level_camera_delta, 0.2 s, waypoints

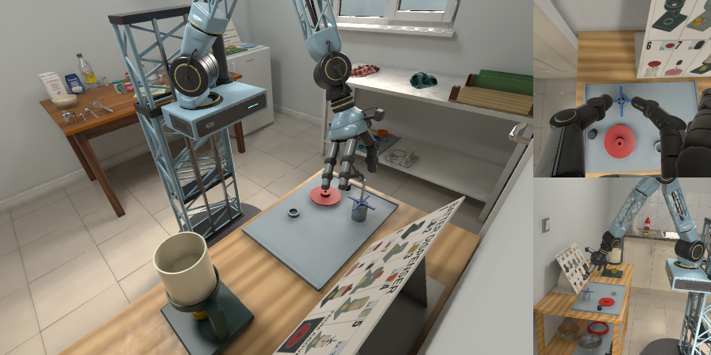R 240 450 627, 32 87 -38, -77 1 -63, 31, tips 0 -28 176, 30 125 156, 0 26 178, -30 125 157. Camera 1418, -4 59 81, 100 7 0

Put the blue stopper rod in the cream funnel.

R500532500501500500487t500508500i500500499m500493500r500499500
